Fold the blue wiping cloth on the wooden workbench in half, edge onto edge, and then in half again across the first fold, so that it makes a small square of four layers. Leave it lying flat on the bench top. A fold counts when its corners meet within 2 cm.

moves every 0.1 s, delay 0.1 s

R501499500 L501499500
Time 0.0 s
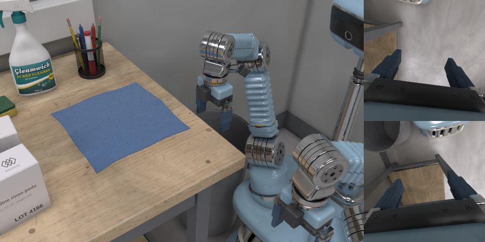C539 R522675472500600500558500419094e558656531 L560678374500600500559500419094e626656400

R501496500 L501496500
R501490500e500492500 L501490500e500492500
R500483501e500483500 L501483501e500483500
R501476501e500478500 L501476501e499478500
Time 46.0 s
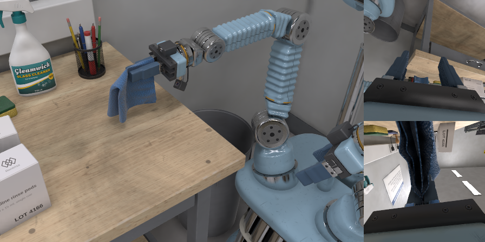C539 R467622447419504442558516420008e580628527 L562637386455581537436500423064e646631400

R509509493517499511500
R512510493517499511500
R518511496517499510500
R524511499518499509500
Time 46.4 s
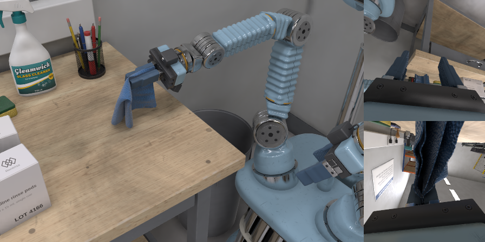C539 R469626444419505442554543428008e582627524 L562637386455581537436500423064e646631400

R529511500518499509500
R530512499517498510500
R528512497516498511500
R526513494516498511500
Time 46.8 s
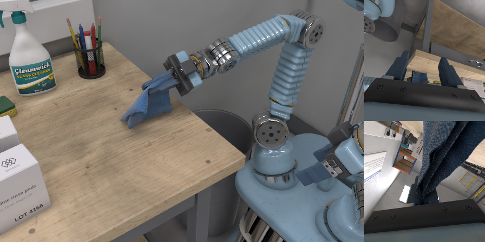C539 R480631443419508442548566442008e592629524 L562637386455581537436500423064e646631400

R527515489516498510500
R528517486515498510500
R528518482514499508500
R527518479512499506500
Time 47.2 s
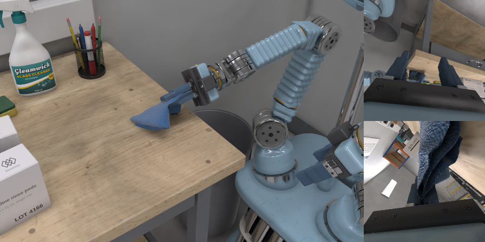C539 R491638439419509442538584460008e604631519 L562637386455581537436500423064e646631400

R525517478510499504500
R523517478507499503500
R521517480505499502500
R518515483503499501500
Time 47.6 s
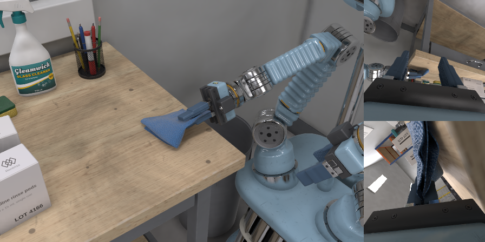C539 R501645430419512442532591473008e614635510 L562637386455581537436500423064e646631400

R512509490 L500498501
hold
hold
hold
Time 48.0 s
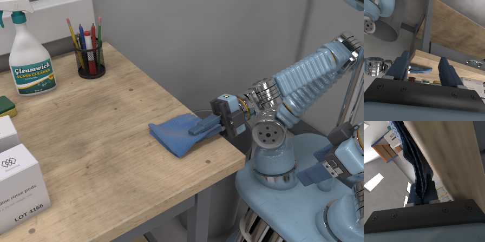C539 R506650425419512442531592476008e619638505 L562637386455581537436500423064e646631400

hold
R501496501500500501511
R501494500
R501494500
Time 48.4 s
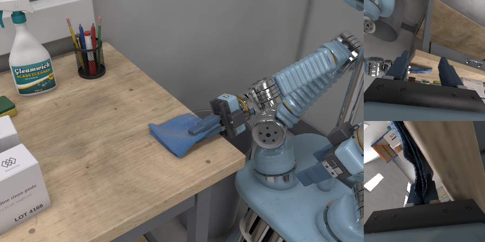C539 R506650425419512442531592476015e619638505 L562637386455581537436500423064e646631400

hold
Re497498505
hold
hold
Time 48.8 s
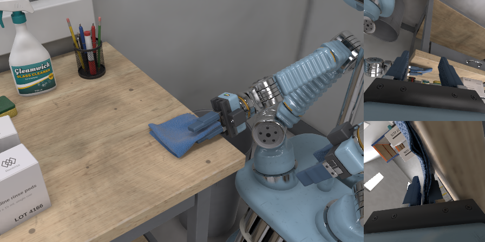C539 R506649424419512442531592476019e618637506 L562637386455581537436500423064e646631400

hold
Re496498504
hold
hold
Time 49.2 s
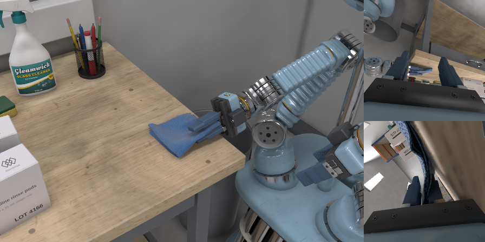C539 R506649424419512442531592476019e617637507 L562637386455581537436500423064e646631400

Re497498504
hold
Re496498505
hold
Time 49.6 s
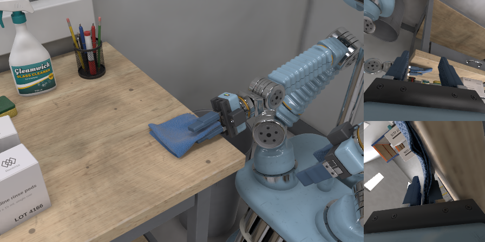C539 R506649424419512442531592476019e616636508 L562637386455581537436500423064e646631400

Re494497507
Re492496509
Re489495511
Re485493515
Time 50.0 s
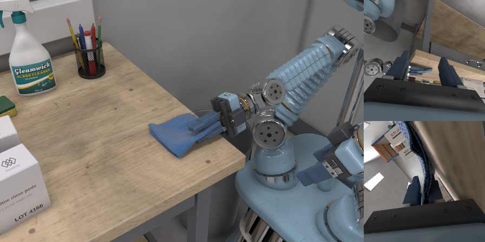C539 R506649424419512442531592476019e614635511 L562637386455581537436500423064e645631400

Re476491522
R500498501500500500511e467489528
R501497500e476493520
R503495498e492498506
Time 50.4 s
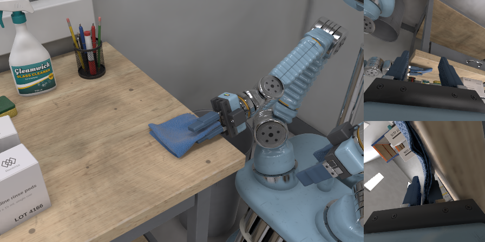C539 R506649424419512442531592476026e605632519 L562637386455581537436500423064e646631400

R509494491
R514496484
R519497478498500499500e498498491
R523496477496501497500e495497494
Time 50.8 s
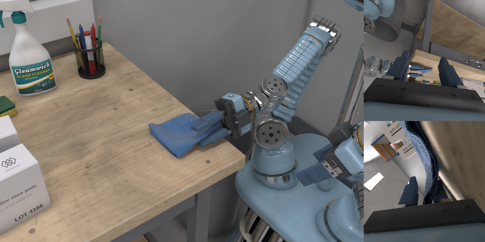C539 R509647421419512442531592476030e604631519 L562637386455581537436500423064e645631400

R526490489491501494500
R528484504487502490500
R526483514484502489500
R521486517484502489508
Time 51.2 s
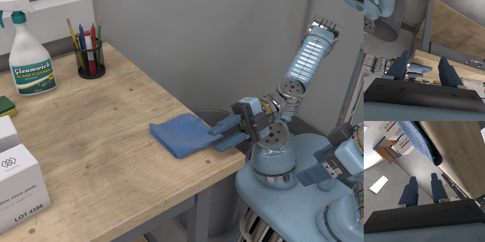C539 R519644416419512442537586465030e603631521 L562637386455581537436500423064e646631400

R514489520483502489500
R510490522483502489508e514510519
R506492523483502490500e517512516
R503494522483502490508
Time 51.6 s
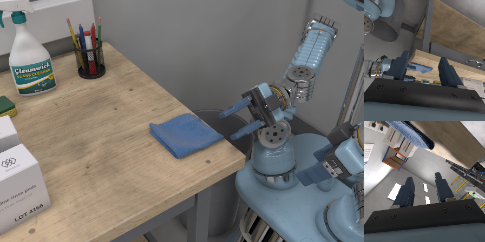C539 R526640423420511442549569446046e607634530 L562637386455581537436500423064e645631400

R499496520483503490500
R496496518483503489508
R494497516483502489500
R493498516483502489508e513508503
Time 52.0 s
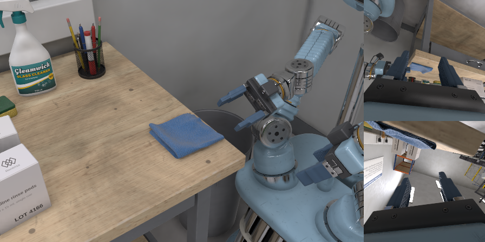C539 R526638431419509442555546430062e612639535 L562636386455581537436500423064e645631400

R492498516483502489500
R491498517483502489508
R490498517483501489500
R491498516484501490500
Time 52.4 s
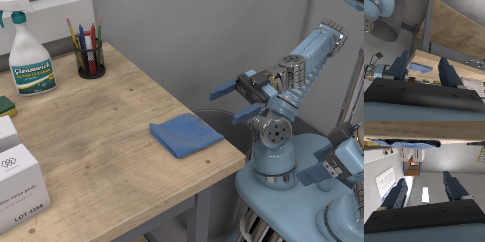C539 R523638437419507442558518421078e617641536 L562636386455581537436500423064e645631400

R494499511490501493500
R497499505496501497500
hold
hold
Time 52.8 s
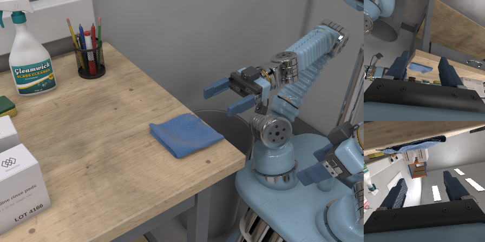C539 R520638442419507442558500419078e618643538 L562636386455581537436500423064e645631400

hold
R485500502502500498500
R470502503504500495500e469484502
R461505504504500494500e461481502
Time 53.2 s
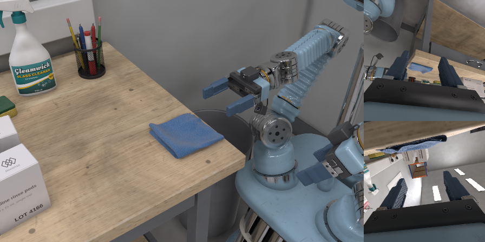C539 R518638442419508442558500419078e616641538 L562636386455581537436500423064e645631400

R462506504504500494500e461484502
R463508504504500495500
R464510504504500495500
R468511504503500495500
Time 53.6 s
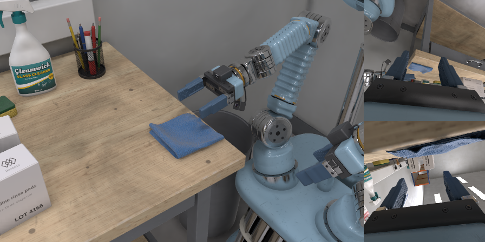C539 R502641443420519443558500419078e600635538 L562637386455581537436500423064e646631400

R472512504503500495500
R483507503
hold
hold
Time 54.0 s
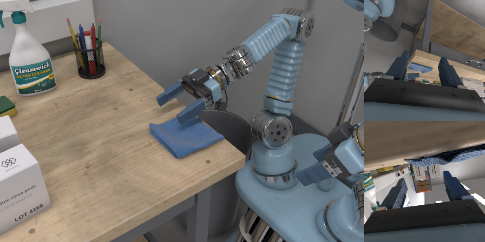C539 R491646444422526443559500419078e588632539 L562637386455581537436500423064e646631400

hold
hold
R511498509 L482499513499503500500
R522498518 L463499526499506500504
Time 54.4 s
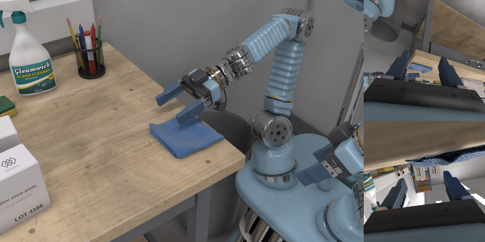C539 R491646444422526444558500419078e588632538 L562637386455581537436500423064e645631400

R526499522e522514523 L453500535500507500500
R526499521 L455500535500506500500
R526498520 L456500535500506500500e461498512
R526498521 L456501537500506501500
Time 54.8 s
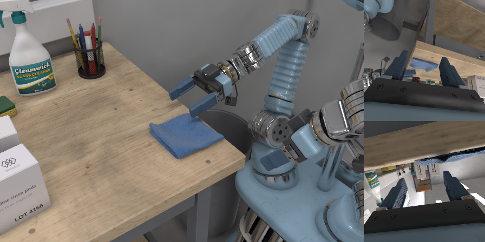C539 R500646451422526444558500419078e596637547 L545637397459582540430500429068e632629402

R524499520 L457502538500506501500
R523499518 L459502537500505501500
R515499511 L459502539500505501500
L460502540500504501500
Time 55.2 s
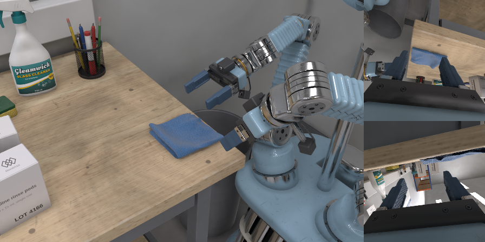C539 R510646459422526443558500419078e601645557 L527638413462582543424500435068e615630407

L462503540501503501500
L464503540502503502500
L466504540503503503500
L468505538504503503500
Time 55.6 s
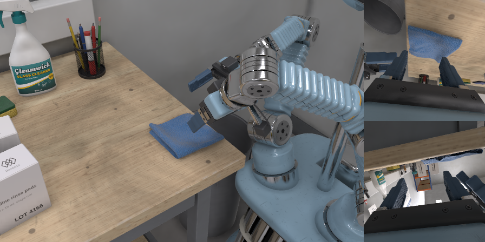C539 R511646460422526444558500419078e601646558 L511640429464581546421499439068e599634414

L472505534504502503500
L475507531504501503500
L479509527
L484512522500500500500
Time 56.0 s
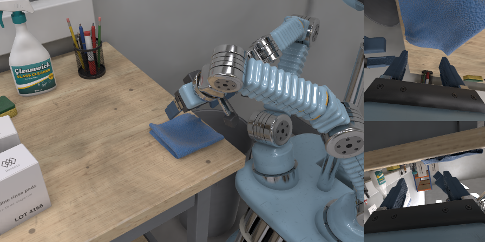C539 R511646460422526444558500419078e601646558 L499643444463578551419500441068e589639419

L490514515498500499500
L494515509496500498500
L498513504496500498500
L500512501497500498500
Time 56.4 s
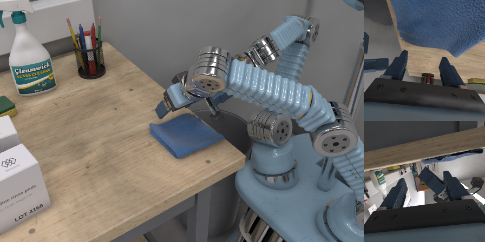C539 R511646460422526444558500419078e601646558 L493649451464579549419499441068e584642423

L502510499498500499500e504497504
L503507499499500499500
L502503500
L501500499
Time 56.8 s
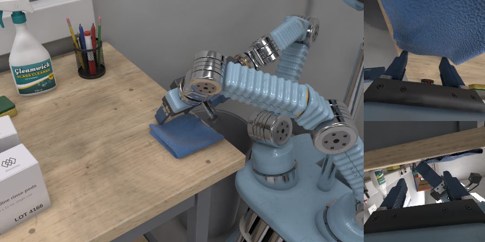C539 R511646460422526444558500419078e601646558 L493654451466582547419499442068e585641424

R501499500
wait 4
R503497499
hold
hold
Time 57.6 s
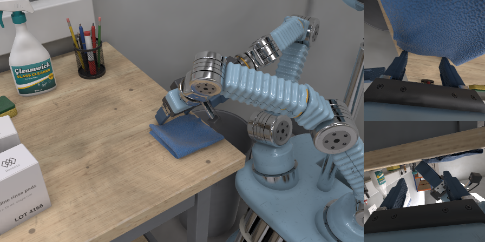C539 R511646460422526444558500419078e601646558 L493654451466582547419500442068e585641424

hold
L500500499499500500503
L500500498499500500507
L499500498
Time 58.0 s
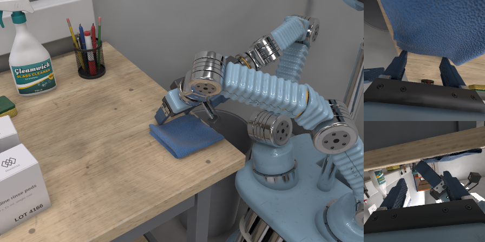C539 R512645460422526444558500419078e601646558 L493654451466582546419499442075e585641424

L499500498500500500504
L498500498
L499500498
hold
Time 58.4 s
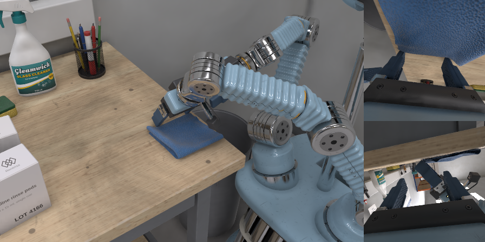C539 R512645460422526444558500419078e601646558 L492654450466582547419500442079e584642424

L500500499
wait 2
L500491500502500502500
L500481500505500504500
L505471496507500506500
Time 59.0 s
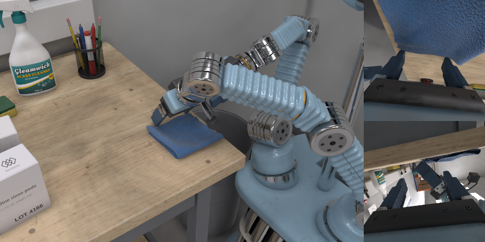C539 R512646460422526444558500419078e601646558 L492652450465580548419500442079e583642424

L511467490507500505500
L521469481505500504500
L528475473
L535481466499499499500
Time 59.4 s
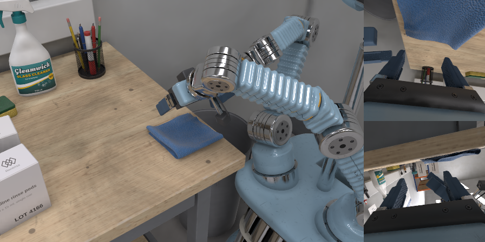C539 R512645460422526444558500419078e601646559 L497641445460574554419499441079e587640420

L538487464496498497500
L540492464494497496500
L541494464494496496500
L541495465495496496500
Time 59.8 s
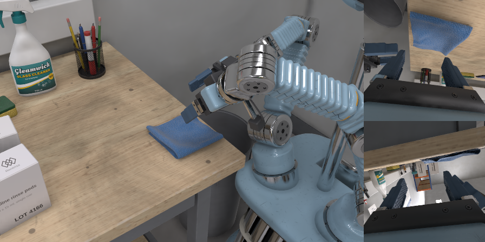C539 R512645460422526443558500419078e601646559 L513636430461578549421499439079e600634413

L541496464496496496500
L541497465497496498500
L542498464499495499500
L543498466500495499500
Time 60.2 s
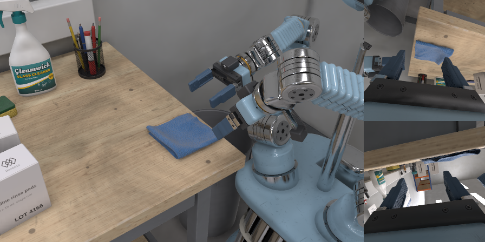C539 R512645460422526443558500419078e601646559 L529635416461581543425499434079e615630408

L542499467500494499500
L542499468499494500500
L541498469499493500500
L540498470500493500500
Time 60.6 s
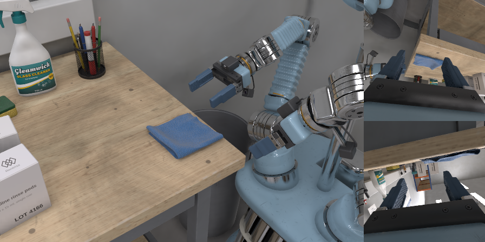C539 R512645460422526443558500419078e601646559 L546635402458581540431499428079e632629403

L537499474500493499500
L524499484
L509499494
Re504499497
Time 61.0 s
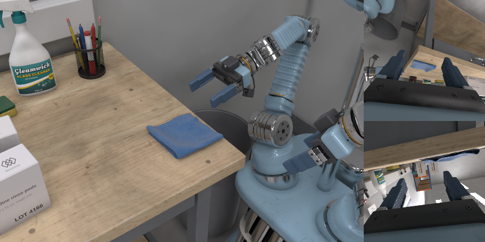C539 R512645460422526444558500419078e601646559 L558635393455582537436500423079e644631401

hold
hold
hold
R492499486
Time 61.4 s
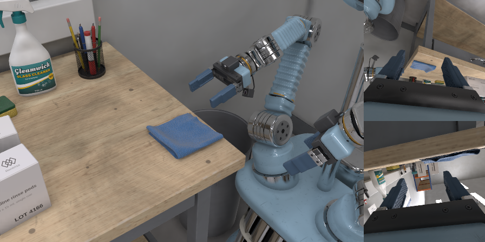C539 R512645460422526444558500419078e602646558 L558635393456582536436500423079e644630401

R485499472
R481500465
R482499468
R482499469e488481465 L501498501
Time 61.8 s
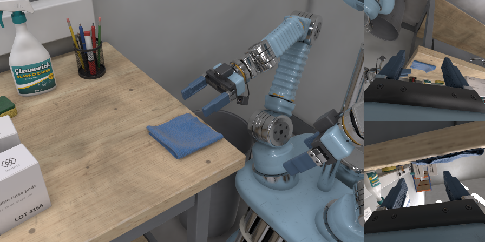C539 R506646449421526444558500419078e599639549 L558635393456582536436500423079e644630401

R483499469e489483466
R484499470
R485499473
R491499484
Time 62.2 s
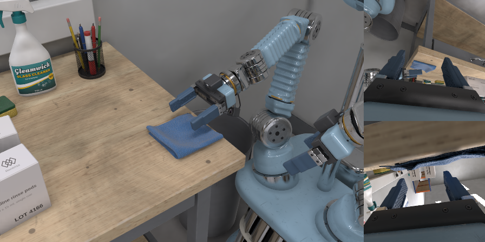C539 R499646437421526444558500419078e593632536 L558635393456582536436500423079e644630401

hold
hold
R501498501
hold
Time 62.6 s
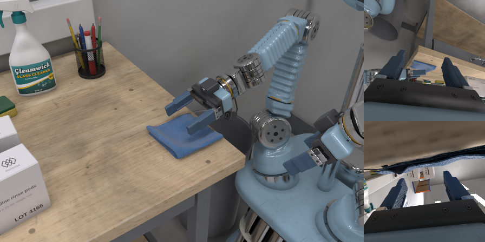C539 R497646434422526444558500419078e590630532 L558635393456582536436500423079e644631401

hold
hold
R500499502
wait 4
Re492500506
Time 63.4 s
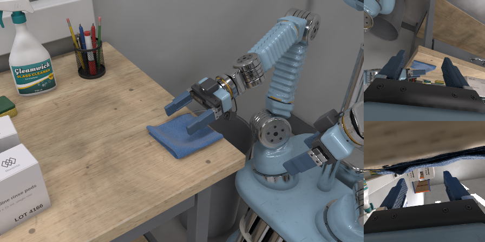C539 R497646434422526444558500419078e590630532 L558635393456582536436500423079e644630401

Re485501510
Re482501512
R501498501e484501510
R506498503497500504500e503502506
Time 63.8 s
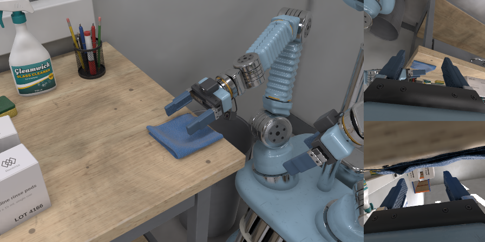C539 R497646434422526444558500419078e586630535 L558635393456582537436500423079e644631401

R513499506494501508500
R516501507493501510500
R515505507493500510500
R510507505494500508500
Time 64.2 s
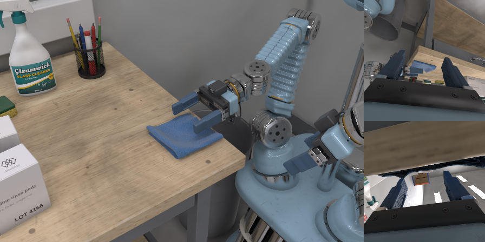C539 R501646436419513443558500418078e593632536 L558635393456582536436500423079e644631401

R506507503496499505500
R503507502498499503500
R502507501
R501506501
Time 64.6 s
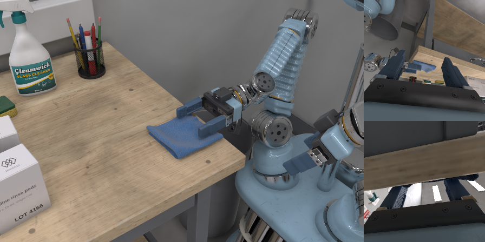C539 R504650437419505441559500419078e592633539 L558635393456582536436500423079e644631401

R500506501500501500500
R502504502500504500500
R504501503500507500500
R506501505500510499500
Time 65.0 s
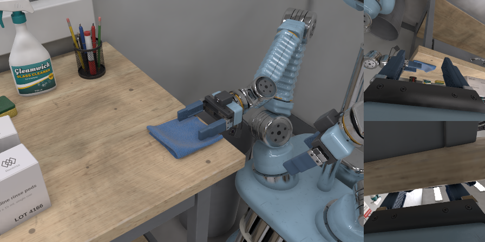C539 R504652438417504444556500417078e591632539 L558635393456582536436500423079e644630401

R507501506500511499500
R508501506500511499500
R507501506500511499500
R507501506500512499500
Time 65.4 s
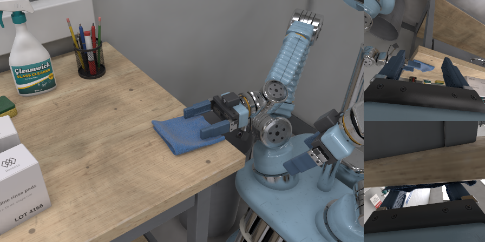C539 R507652439410504457543500410078e595632535 L558635393456582536436500423079e644631401

R507501506500512499500
R506501504500508499500
R503501502500504499500
hold
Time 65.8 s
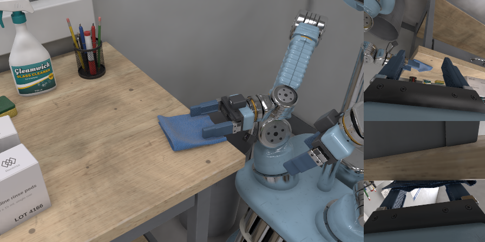C539 R509652441405504469531500405078e596631531 L558635393456582536436500423079e644631401

hold
R499501500
R498501498
R497501497
R496501497
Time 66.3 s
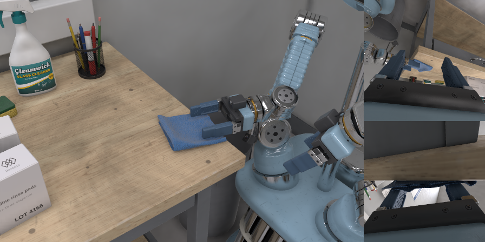C539 R509652441405504470530500405078e595631530 L558635393456582536436500423079e644631401

R496501497
R496501497
R497501498
hold
